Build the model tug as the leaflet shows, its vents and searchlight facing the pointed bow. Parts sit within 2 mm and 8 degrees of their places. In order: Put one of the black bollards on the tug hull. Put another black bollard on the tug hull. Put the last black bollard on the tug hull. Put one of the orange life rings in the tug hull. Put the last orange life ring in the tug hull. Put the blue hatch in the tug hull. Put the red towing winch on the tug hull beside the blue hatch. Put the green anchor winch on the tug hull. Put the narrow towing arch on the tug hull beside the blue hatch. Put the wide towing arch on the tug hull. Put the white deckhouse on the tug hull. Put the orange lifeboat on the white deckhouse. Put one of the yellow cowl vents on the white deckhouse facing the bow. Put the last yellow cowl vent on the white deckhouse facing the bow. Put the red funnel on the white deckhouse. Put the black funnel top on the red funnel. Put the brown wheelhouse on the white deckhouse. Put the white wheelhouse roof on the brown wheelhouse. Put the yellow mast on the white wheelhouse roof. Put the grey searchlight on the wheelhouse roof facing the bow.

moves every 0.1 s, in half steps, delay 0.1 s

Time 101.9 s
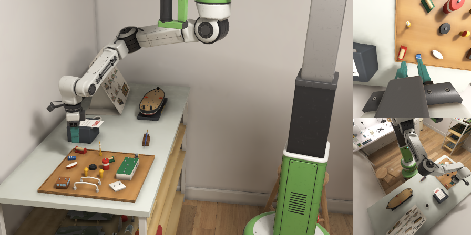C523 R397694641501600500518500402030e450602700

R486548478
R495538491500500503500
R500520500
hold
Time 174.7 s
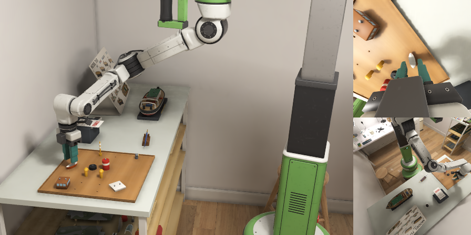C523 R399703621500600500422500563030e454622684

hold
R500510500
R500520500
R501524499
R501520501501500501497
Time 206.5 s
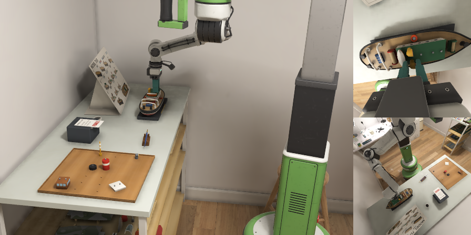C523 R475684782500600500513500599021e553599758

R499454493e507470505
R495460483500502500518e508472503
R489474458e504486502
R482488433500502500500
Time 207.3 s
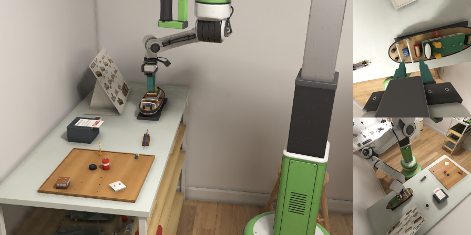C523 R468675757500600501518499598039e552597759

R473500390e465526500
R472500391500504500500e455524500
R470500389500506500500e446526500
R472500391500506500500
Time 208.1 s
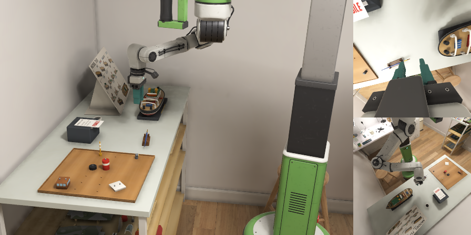C523 R456676710500600500525500597039e528610757

R472500391500506500500e409532474
R472500391500506500500e404532465
R472500391
R472500391500504500500
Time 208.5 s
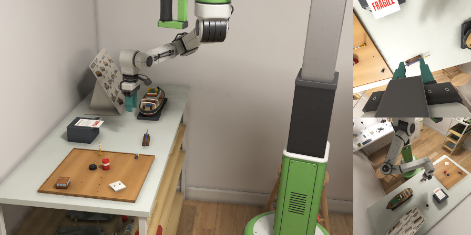C523 R450676686500600500529500596039e508617750

R472500391500506500500
R472500391499506501500
R473500390499506501500e412524432
R472500391e412516426
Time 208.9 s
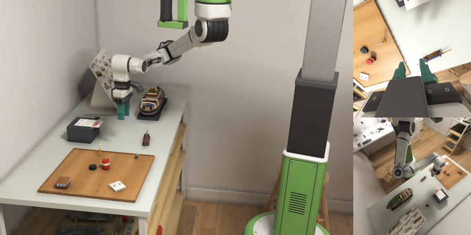C523 R444676663500600500533500594039e488624736

R472498391500504500500e415510421
R473500392500506500500e412486423
R473508392500506500500e419484419
R472518394499504501500e435500413
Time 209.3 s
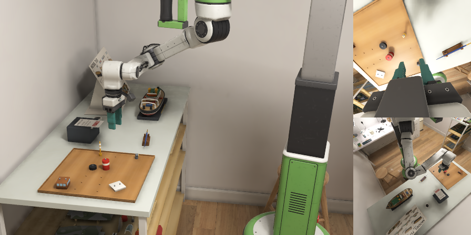C523 R438676640500600501537499593039e469623719

R475536401499504501500e455518414
R478554415e472524421
R483570442e490528441
R490578466e505530463
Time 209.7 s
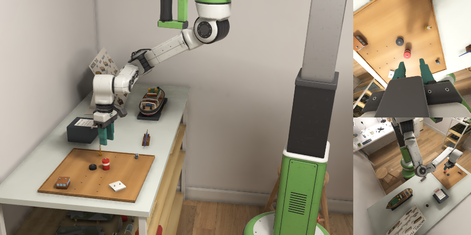C523 R434687621500600501538499592039e462627702

R495564486e511528482
R497544497e510518493
R499522501
R501506501
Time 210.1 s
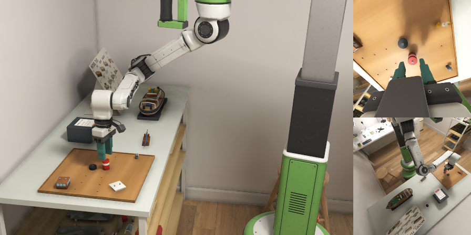C523 R433697619500600500538500592039e464631699

hold
hold
hold
R499516501
R499532501
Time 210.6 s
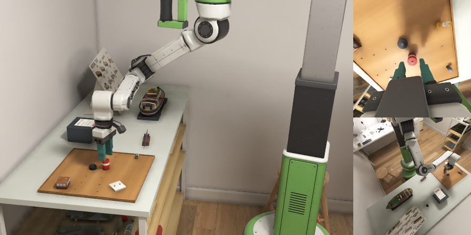C523 R433698619500600500538500592039e464632699

R500540500
R500536500500500500497
R500526500
R500512500
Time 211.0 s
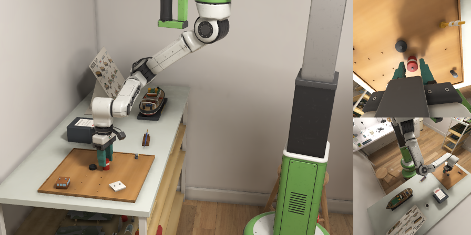C523 R433706620500600500538500592039e466635697

hold
R500500500500500500497
R500500500
R500500500500500500497
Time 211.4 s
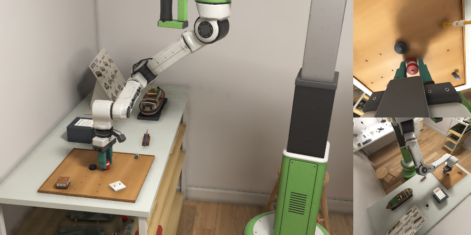C523 R433707620500600501538500592033e466635697

hold
R500500500500500500497
hold
R501498499500500500497
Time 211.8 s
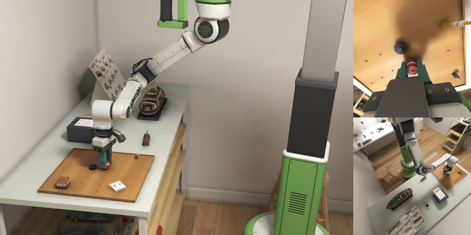C523 R433707620500600500538500592028e466635697

Re497496503
R500500500500500500497
hold
R500496500
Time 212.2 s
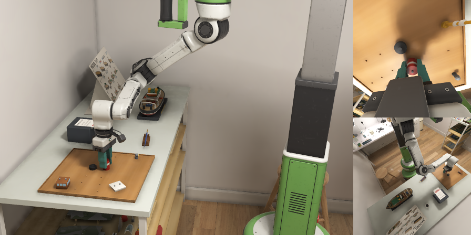C523 R433707620500600500538500592027e466635697

R501480501500500500497
R501458501
R501434504e486474518
R502414509e483464523
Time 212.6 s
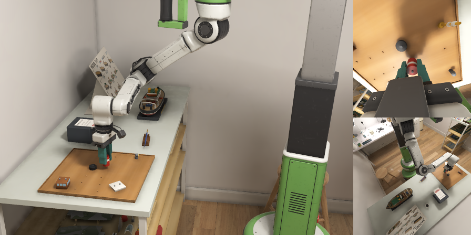C523 R433699620500600500538500592027e464632699

R503402521e487462533
R507400534500502500500e494462541
R513410553500510500500e509470554
R517426573500518500500e523476568
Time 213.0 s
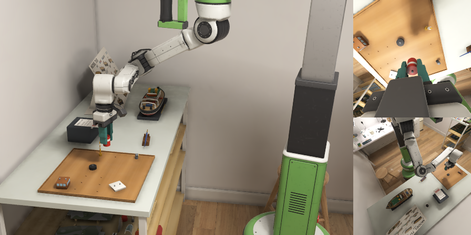C523 R434678627499600500541500591027e463624708

R521452589499522499500e534470582
R523476600500524497500e543462593
R524492607501526499500e559476589
R525498609501526499500e573490585
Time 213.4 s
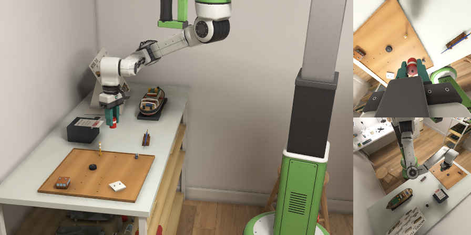C523 R440671651500600500558500581027e473618727

R525500609500524500500e584496578
R526500606500524500500e588494571
R526500606501524499500e590492564
R524498607501524499500e592490557
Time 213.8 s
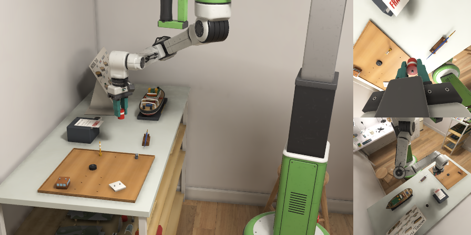C523 R444671671500600500570500571027e492617743

R524500607500524500500e595488552
R524500607500524500500e597486545
R524498607501524499500e593484537
R526498606501524499500e592484530
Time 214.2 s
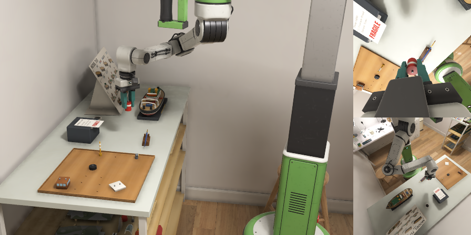C523 R450671694500600500582500557027e513614753

R526500606500524500500e589482524
R524500607500524500500
R524500607501524499500
R524498607501524499500
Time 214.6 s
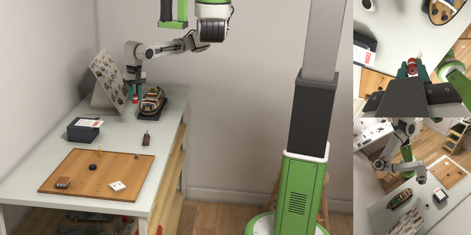C523 R455671717500600500591500542027e531611757

R524498607500524500500e568482506
R525500609501524501500e559480503
R526500606501524501500e551484500
R524498607500526500500e544492498
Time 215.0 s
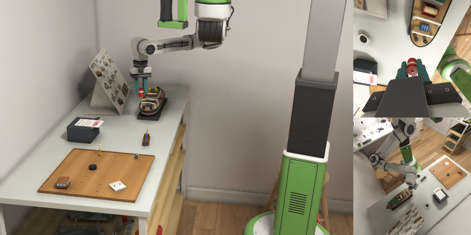C523 R460671740500600500597500525027e545608757

R524498607500526500500e537506493
R526500606500524500500e530502494
R526500606501524499500
R524498607501524499500
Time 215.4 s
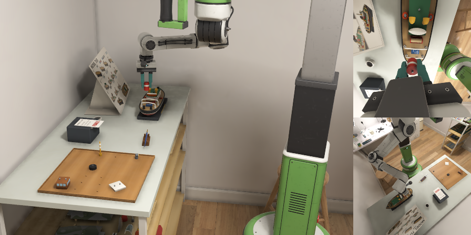C523 R466671764500600500600500506027e551607756

R524498605500524500500
R524500602501522501500e503488503
R520504585503518500500
R515512565501514499500
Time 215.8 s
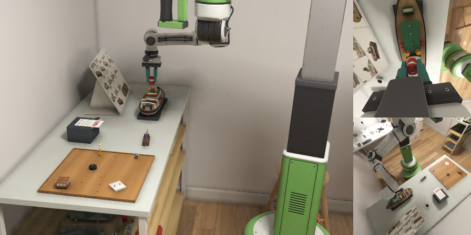C523 R471672785500600500599500490027e551605757

R507528537
R503540516
R500540503
R500534500
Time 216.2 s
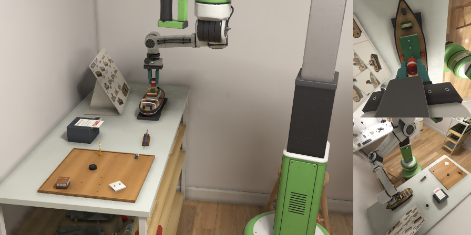C523 R472679790501600500599499487027e549609756

R499520499
hold
hold
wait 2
R503510500e503500500
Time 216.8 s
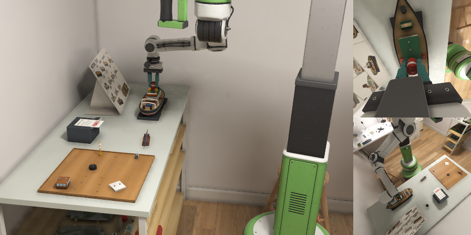C523 R471682790500600500599500487027e549611756

R503520500e501504499
R503520500
R500512500
hold
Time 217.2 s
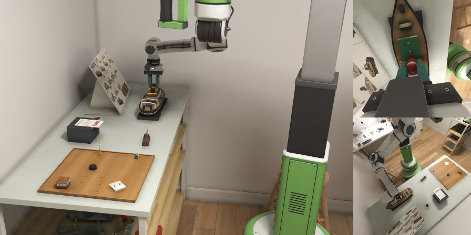C523 R472685790500600500599500487027e549612755

hold
hold
R501502499500500500508
R500506500
hold
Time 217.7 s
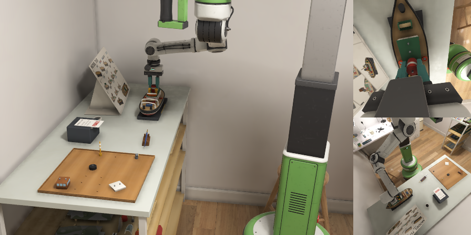C523 R472686790500600500599500487027e549612755

hold
hold
hold
hold
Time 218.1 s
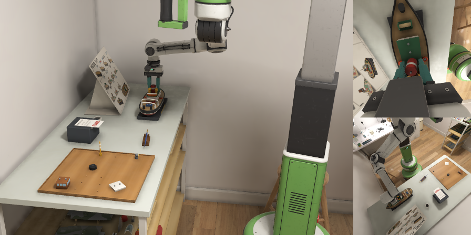C523 R472686790500600500599500487035e549612755

hold
hold
hold
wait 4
R501478499
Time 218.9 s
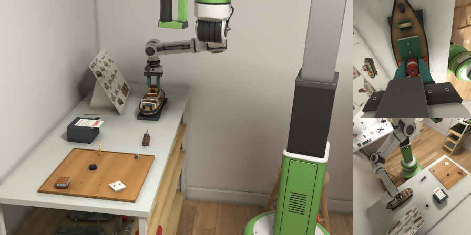C523 R472686790500600500599500487035e549612755

R500458497
R499450496
R496454490e508476506
R489466467500498500500e508482503
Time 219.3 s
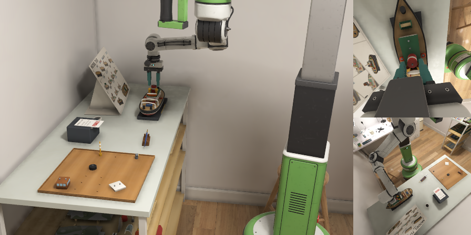C523 R472677789500600500599500487035e550608756

R482482441500496500506e506496500
R475494415500494500500e502512496
R470498398500494500500e496516496
R468500389499492501500e486516496
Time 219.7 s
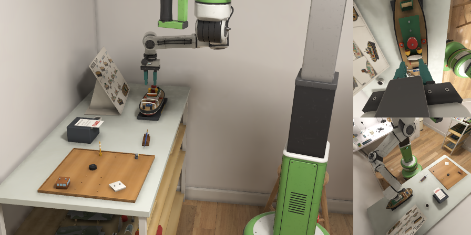C523 R466675772500600501600500491036e551609756

R466500388500492500500e479518497
R465500389500492500500e470520497
R466500391499492499500e463518498
R466500391497492500500e456520496
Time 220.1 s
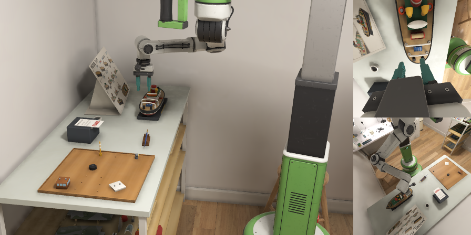C523 R459675748500600500600500497041e545613755

R468500389500494500500e452522495
R468500389500494500500e445522493
R466500391500492500500e435522491
R466500391500492500500e430522488
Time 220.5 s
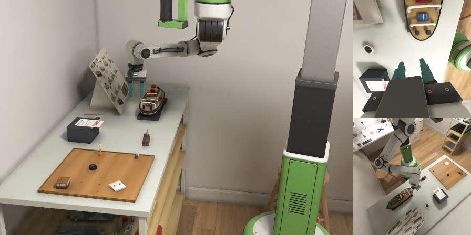C523 R452675725500600501600500502041e533618754

R468500389499492501500e426522483
R468500389499492501500
R466500391499492499500
R466498391500492500500e410520466
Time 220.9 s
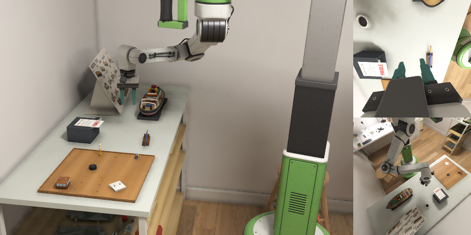C523 R445675701500600500600500508041e515623749

R466500391500492500500e410516463
R468500389499492501500e410516454
R468500389499492501500e412516447
R468498389500494500500e411512440
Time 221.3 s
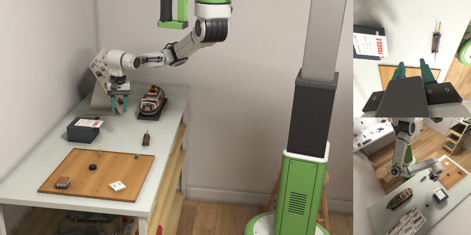C523 R438675677500600500599500514041e496626739

R466500391500494500500e411508434
R466500391500492500500e416506430
R468500389499492501500e422504425
R468500389499492501500e426500421
